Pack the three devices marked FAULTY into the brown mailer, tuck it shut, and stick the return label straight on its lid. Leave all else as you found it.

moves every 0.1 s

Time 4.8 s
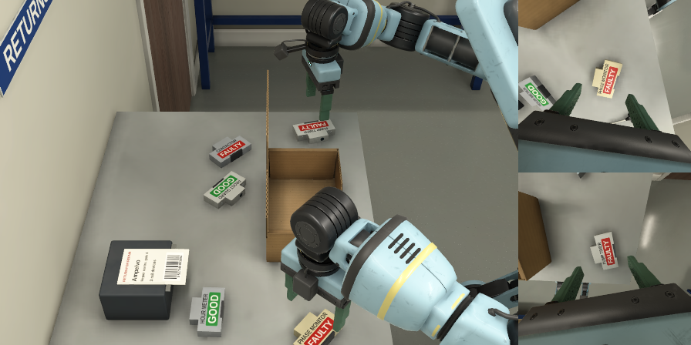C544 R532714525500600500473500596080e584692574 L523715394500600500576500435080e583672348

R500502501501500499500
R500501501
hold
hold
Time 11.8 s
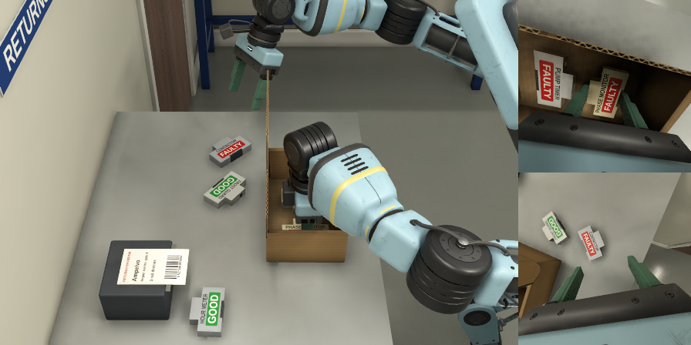C544 R489710525470591473444507583080e578680563 L522730450500600500500500400055e566678387

R465508466498489511500
R481509463499491510500
R494507468499493507500
R501505481
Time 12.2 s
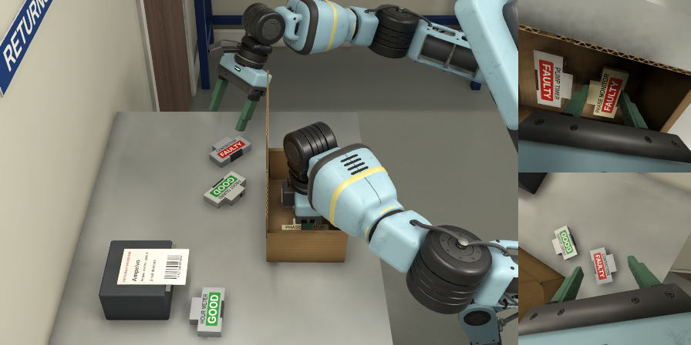C544 R482713511463587466434501575080e573684555 L522730450500600500500500400055e566678387

R501502492500499501500
R500500498
hold
hold
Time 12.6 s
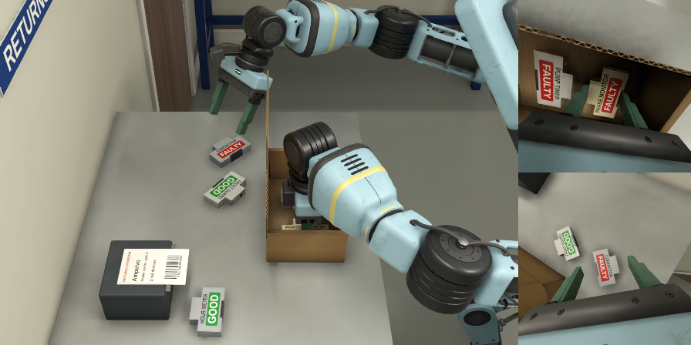C544 R482714510463587467433500575080e573684555 L522730450500600500500500400055e566678387

R499512499500499500500 L500501500500500500511
R498524497500498501500e501509504
R498533497500498500500
R499532498500498500500 L500498500
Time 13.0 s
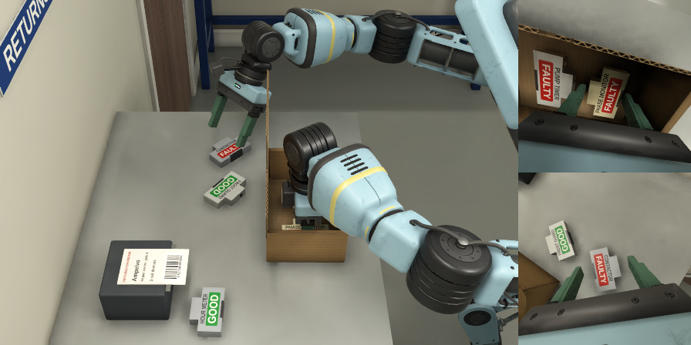C544 R482724509464587466432500573080e573687555 L522730450500600500500500400066e566678387

R500531499 L500488500
R500524500500500500470 L500474500500500500468
R500514500500500500500 L500459500
L501451497501498500500
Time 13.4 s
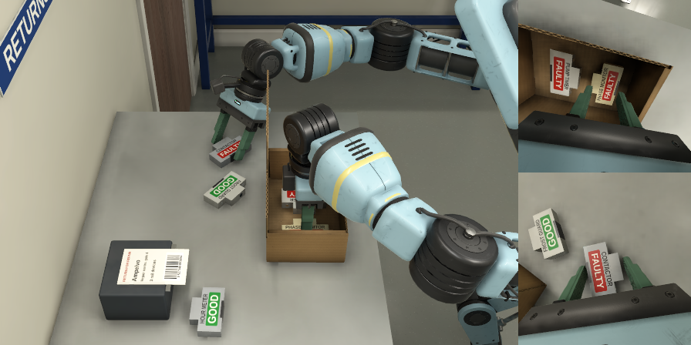C544 R481733509464587465431500573058e573693556 L522717450500600500500500400037e567674388

L503452485504491499500
L504460469506483497500
L505473454509476495500
R500499499500500500494 L506483446511471494500
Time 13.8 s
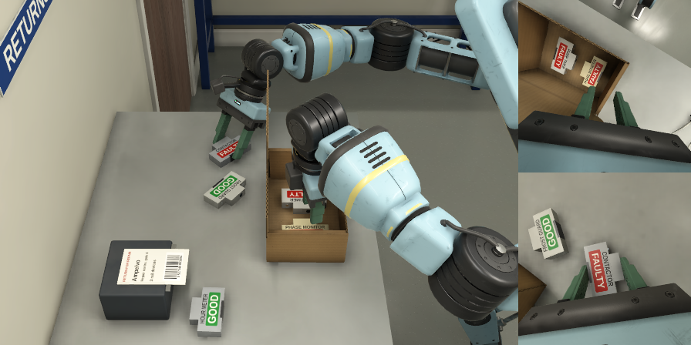C544 R482733509464587465431500573056e573693556 L524702435503599511528510405034e571668377

L505489442512468493500e521504440
R500498500 L504489442512467492500e524504445
R500491500 L501486446512466492500
R500480500 L495484453513465491500
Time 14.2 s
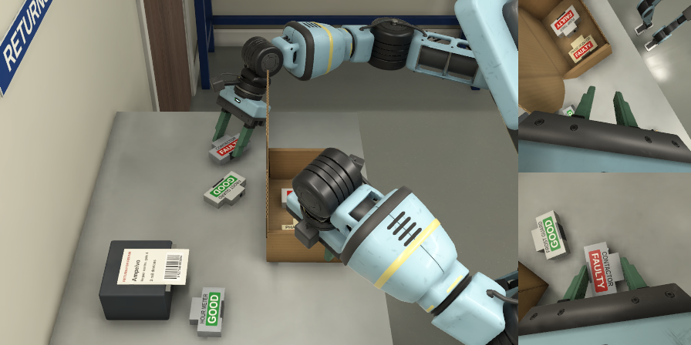C544 R481730509464587465431500573055e573693556 L525697411503595531572519433034e581670353

R501469500 L486482468513465489500
R500460500e499477493 L476481484513465487500
R500456500 L466479506513468486500
R500457500 L460480521512472487500
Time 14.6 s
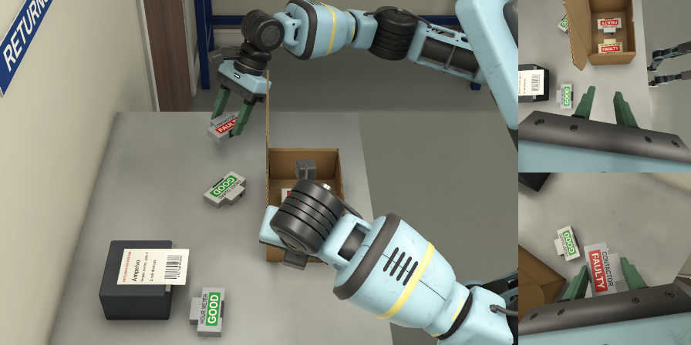C544 R482713509464587466431500572055e573684554 L514688407501586551597511479034e581670352

R500466500 L464484525509478489500
R500475501 L472488520507484492500
R500486500 L484493512504491496500
hold
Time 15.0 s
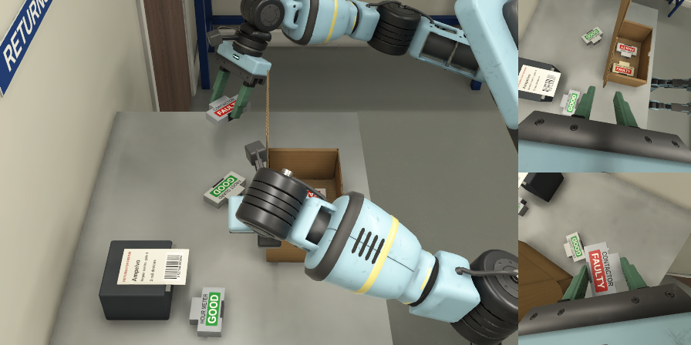C544 R482704509464587466431500572055e572679550 L504684414499582558600502500034e574668367

L500500500500500500500
L500500500
hold
hold
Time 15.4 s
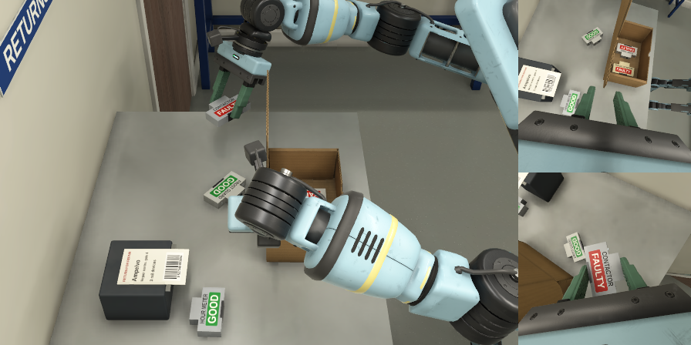C544 R481704509464587466431500573055e572679550 L504684414499582558600502500034e574668368

R511500507500498500500
R524500514500495500500
R537500524500492500500e522504547
R547500530501490499500
